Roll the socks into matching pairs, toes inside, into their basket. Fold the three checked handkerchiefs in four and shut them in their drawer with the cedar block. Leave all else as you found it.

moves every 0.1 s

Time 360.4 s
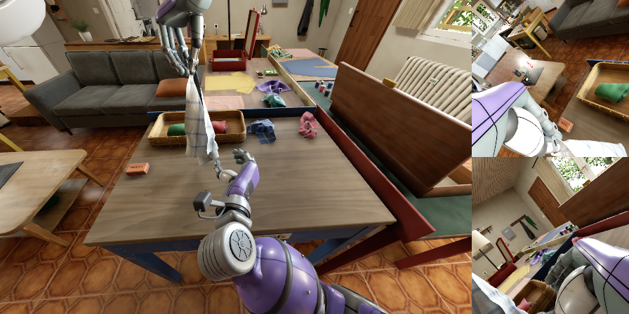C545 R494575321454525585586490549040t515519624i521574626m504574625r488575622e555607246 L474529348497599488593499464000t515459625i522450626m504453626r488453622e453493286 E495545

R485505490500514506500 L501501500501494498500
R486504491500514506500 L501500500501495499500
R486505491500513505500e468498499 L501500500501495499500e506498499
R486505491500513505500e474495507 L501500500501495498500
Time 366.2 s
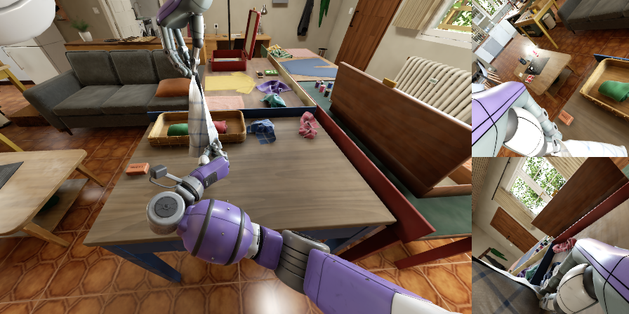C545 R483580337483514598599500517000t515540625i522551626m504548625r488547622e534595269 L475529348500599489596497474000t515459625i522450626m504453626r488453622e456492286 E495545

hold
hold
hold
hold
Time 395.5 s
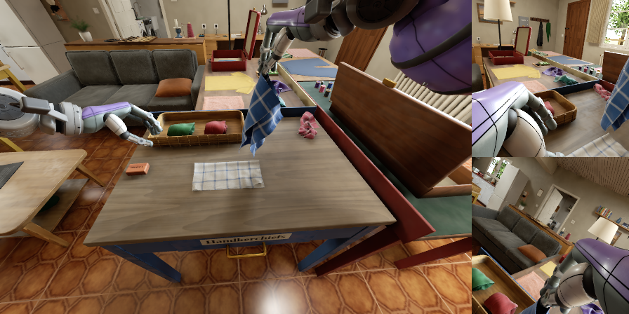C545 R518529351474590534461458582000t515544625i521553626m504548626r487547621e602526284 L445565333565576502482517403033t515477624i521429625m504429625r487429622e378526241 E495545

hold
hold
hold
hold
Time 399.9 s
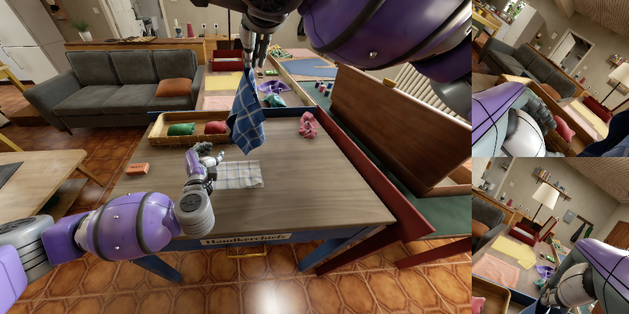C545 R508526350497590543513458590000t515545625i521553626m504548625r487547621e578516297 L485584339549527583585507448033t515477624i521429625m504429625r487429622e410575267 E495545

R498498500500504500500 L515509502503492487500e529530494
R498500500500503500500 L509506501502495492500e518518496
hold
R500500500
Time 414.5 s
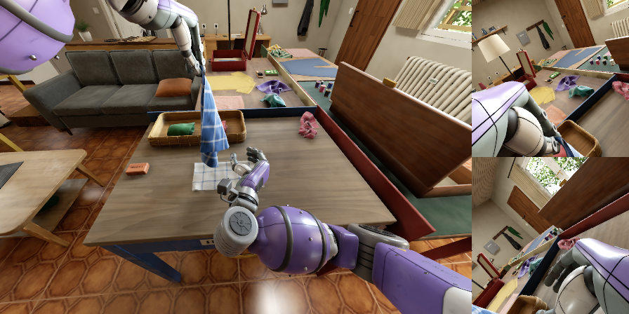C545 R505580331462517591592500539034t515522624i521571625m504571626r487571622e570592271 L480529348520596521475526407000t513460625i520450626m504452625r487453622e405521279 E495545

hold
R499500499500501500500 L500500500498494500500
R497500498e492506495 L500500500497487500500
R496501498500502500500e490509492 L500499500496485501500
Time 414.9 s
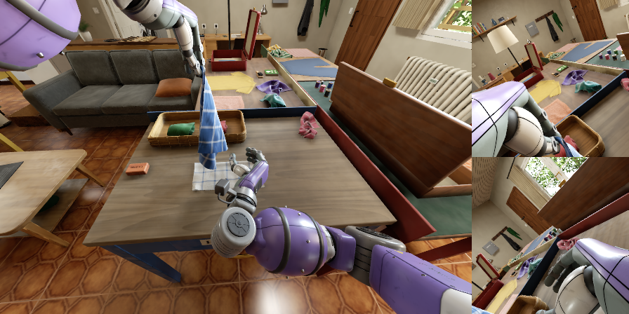C545 R505580330463517591593500538034t515522624i521571625m504571626r487571622e569593270 L479529348517596520486523404000t513460625i520450626m504452625r487453622e407520280 E495545

R496501498e490508492 L499499500496485501500
R496500498500502500500e491507493 L499500500496485501500
R496500499e491506493 L499500500496485501500
R496501499501501501500e492506493 L499499500496485501500
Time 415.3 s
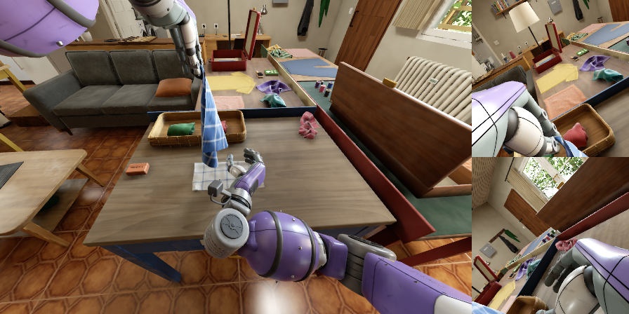C545 R503580330465517592593499536034t515522624i521571625m504571626r487571622e565596267 L479529348513598518506517402000t513460625i520450626m504452625r487453622e412516283 E495545

R497501498501502501500e492507493 L500499500496485501500
R497501498e491507493 L500500500496485501500
R496500498500502500500e491506493 L500500500496486501500
R496500498e490505493 L499500500496486501500
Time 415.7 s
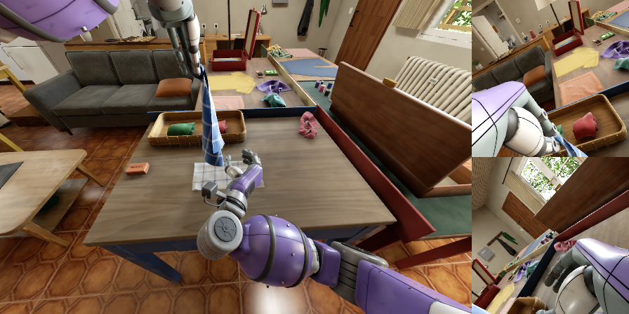C545 R502580329467516593594500533034t515522624i521571625m504571626r487571622e561599264 L478528348508599514527512405000t513460625i520450626m504452625r487453622e418512285 E495545

R496501498501501500500e491505492 L499500500496485501500
R496501499501502500500e491505492 L500500501496485501500e516486503
R496500499e490505493 L500500501496485501500e515482500
R496501498500501500500e491505492 L499500500496486501500e515481499
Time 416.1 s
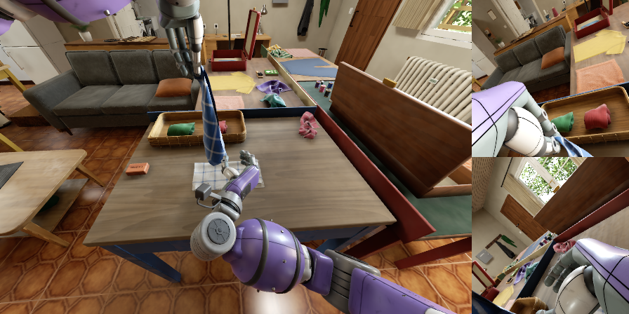C545 R500580328470516594595500531034t515522624i521571625m504571626r487571622e557601261 L478529348504600509550506414000t513460625i520450626m504452625r487453622e425506287 E495545

R496500498500502500500e491505492 L499500500496486501500e515483499
R496500498e490504492 L499499500497485501500e517483499
R497501498501502500500e491504492 L499500500496485501500e518485499
R497501498e491504492 L499500501496485501500e519486499
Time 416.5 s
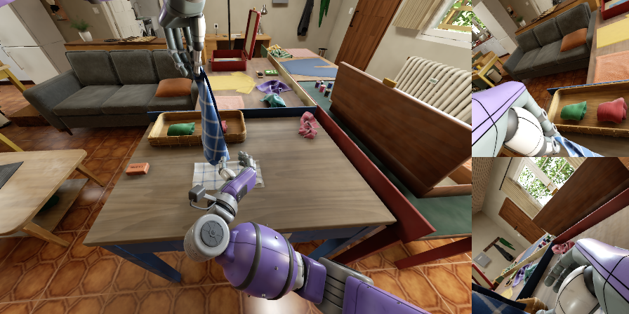C545 R498581327472515595596499528034t515522624i521571625m504571626r487571622e553603257 L477529348501600503568502427000t513460625i520450626m504452625r487453622e432499286 E495545

R496501498500501500500e491504492 L499500501496485501500e519487499
R496500499500502500500 L499499500496486501500e520488499
R496500499 L499499500496486501500e520490499
R496500498501501500500 L499500501496485501500
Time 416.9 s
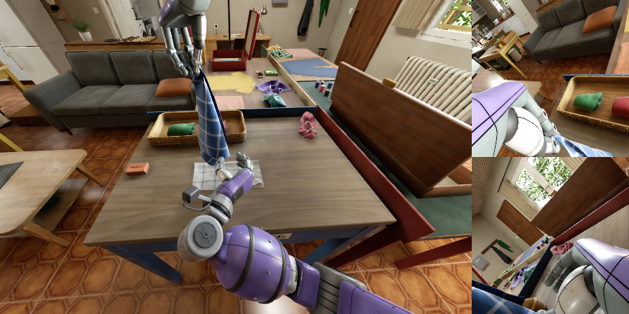C545 R497581327474515596597499526034t515522624i521571625m504571626r487571622e549604255 L477528348500600497583499444000t513460625i520450626m504452625r487453622e441494286 E495545

R496501498501502500500 L499500501497485501500e522496501
R496501498 L499500501497485501500e523495500
R496500498500501501500 L499500500496485501500
R496500498500502501500e492501495 L499500500496485501500e525498500
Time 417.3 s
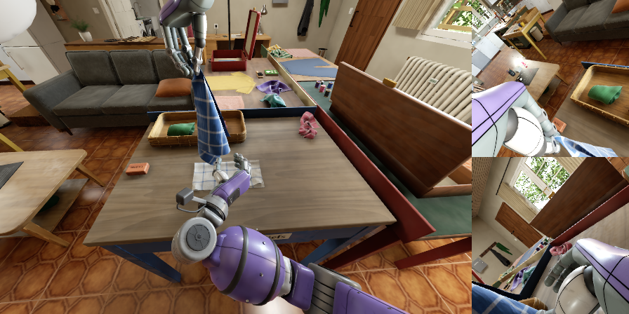C545 R495581326476514596597500524034t515522624i521571625m504571626r487571622e547604255 L476528348500600493592497462000t513460625i520450626m504452625r487453622e450493287 E495545

R497501499e491502493 L499501501496487501500e526496498
R498501499e495502495 L499499501498492500500
hold
hold
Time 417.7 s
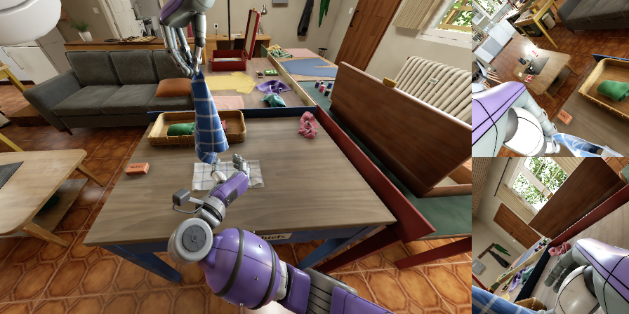C545 R494581326478514596597500523034t515522624i521571625m504571626r487571622e544605253 L476528348501599489596496474000t513460625i520450626m504452625r487453622e457492286 E495545

hold
hold
hold
hold
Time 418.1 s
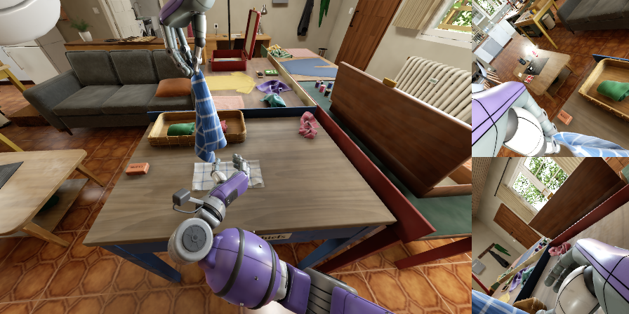C545 R494581326478514596597500523034t515522624i521571625m504571626r487571622e544605253 L476528348501599489596496474000t513460625i520450626m504452625r487453622e457492286 E495545

hold
hold
hold
hold
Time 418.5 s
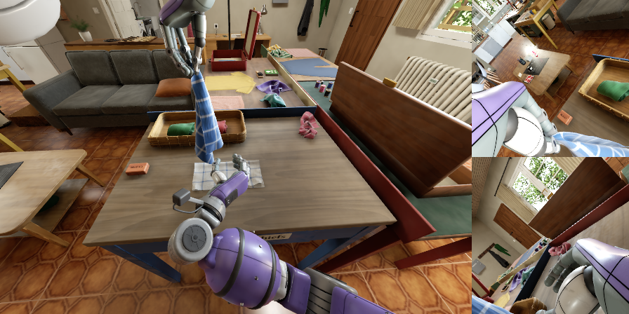C545 R494581326478514596597500523034t515522624i521571625m504571626r487571622e544605253 L476528348501599489596496474000t513460625i520450626m504452625r487453622e457492286 E495545

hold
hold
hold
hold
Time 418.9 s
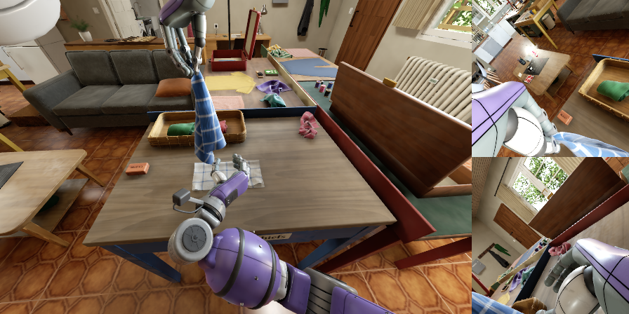C545 R494581326478514596597500523034t515522624i521571625m504571626r487571622e544605253 L476528348501599489596496474000t513460625i520450626m504452625r487453622e457492286 E495545

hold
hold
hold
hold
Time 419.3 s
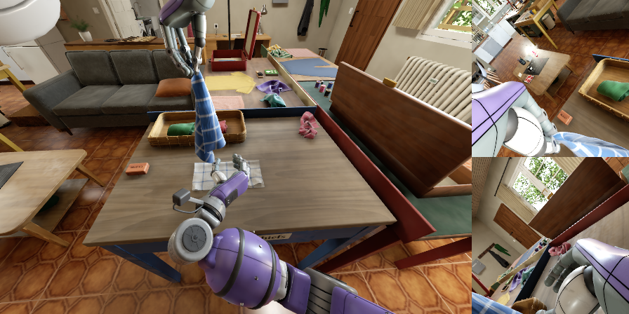C545 R494581326478514596597500523034t515522624i521571625m504571626r487571622e544605253 L476528348501599489596496474000t513460625i520450626m504452625r487453622e457492286 E495545

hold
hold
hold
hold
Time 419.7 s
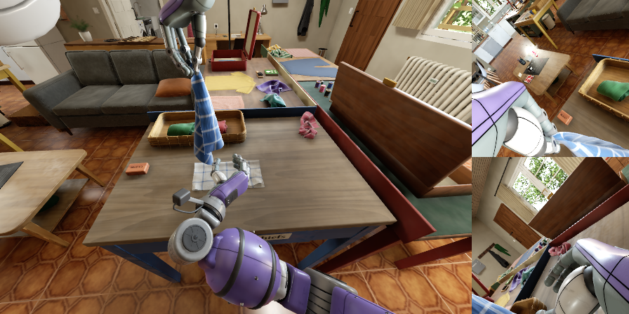C545 R494581326478514596597500523034t515522624i521571625m504571626r487571622e544605253 L476528348501599489596496474000t513460625i520450626m504452625r487453622e457492286 E495545

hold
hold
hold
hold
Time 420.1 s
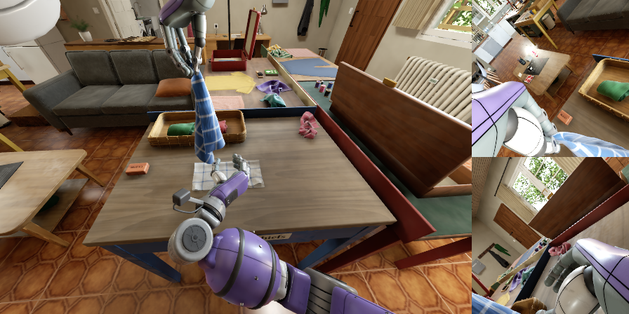C545 R494581326478514596597500523034t515522624i521571625m504571626r487571622e544605253 L476528348501599489596496474000t513460625i520450626m504452625r487453622e457492286 E495545

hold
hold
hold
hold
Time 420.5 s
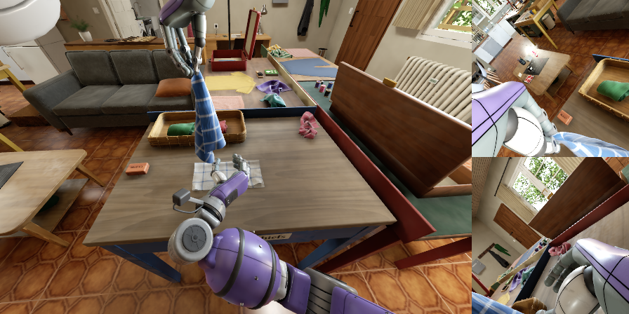C545 R494581326478514596597500523034t515522624i521571625m504571626r487571622e544605253 L476528348501599489596496474000t513460625i520450626m504452625r487453622e457492286 E495545

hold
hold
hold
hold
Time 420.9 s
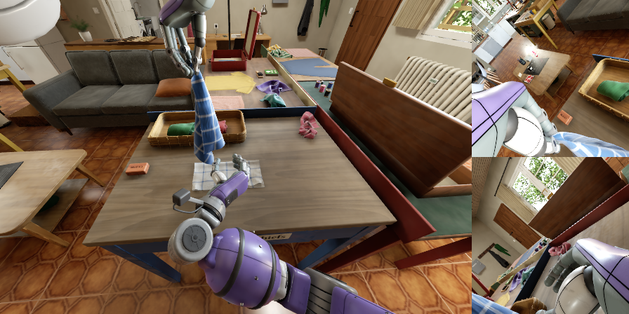C545 R494581326478514596597500523034t515522624i521571625m504571626r487571622e544605253 L476528348501599489596496474000t513460625i520450626m504452625r487453622e457492286 E495545

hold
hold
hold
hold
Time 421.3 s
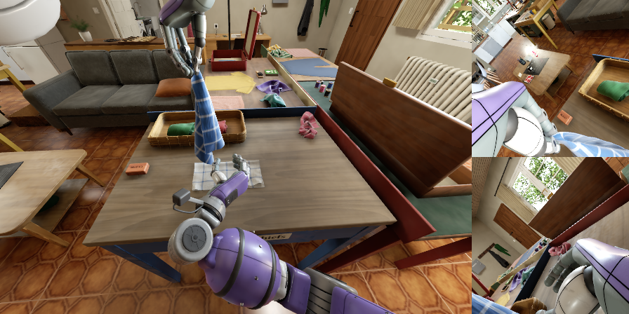C545 R494581326478514596597500523034t515522624i521571625m504571626r487571622e544605253 L476528348501599489596496474000t513460625i520450626m504452625r487453622e457492286 E495545

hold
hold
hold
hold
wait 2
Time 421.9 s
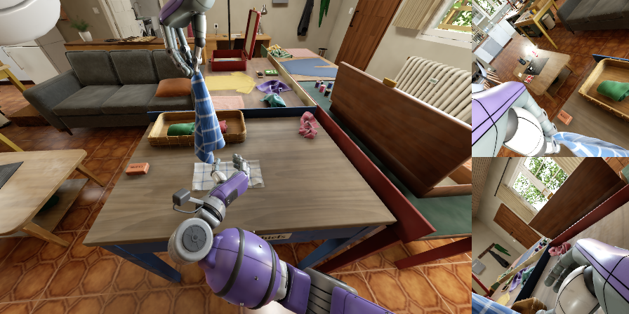C545 R494581326478514596597500523034t515522624i521571625m504571626r487571622e544605253 L476528348501599489596496474000t513460625i520450626m504452625r487453622e457492286 E495545

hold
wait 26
R489499504498506500500
R479499507496511499500e461489513
R474498508495512499500e459483521 L499500500
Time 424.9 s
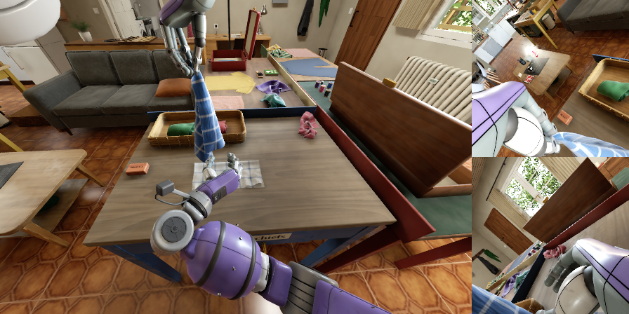C545 R489581328488517598599500512034t515522624i521571625m504571626r487571622e536603256 L476528348501599489596496474000t513460625i520450626m504452625r487453622e457492286 E495545

R474498508495512500500e460480521
R474498508495512500500
R476498509496511500500
R485501513497507500500
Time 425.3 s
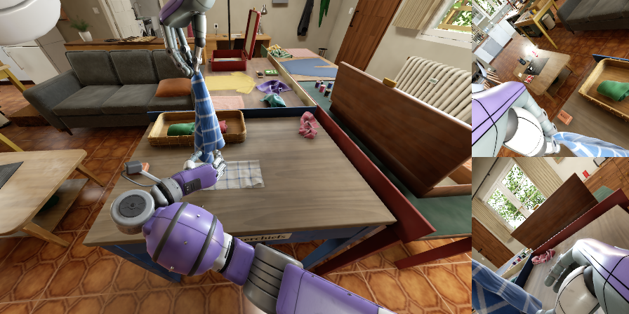C545 R479581332505523597600500495034t515522624i521571625m504571626r487571622e518594262 L476528348501599489596496474000t513460625i520450626m504452625r487453622e457492286 E495545

R494504518e492489511
R500505521e503491516
R501505520e504491516
R500503511e502495509
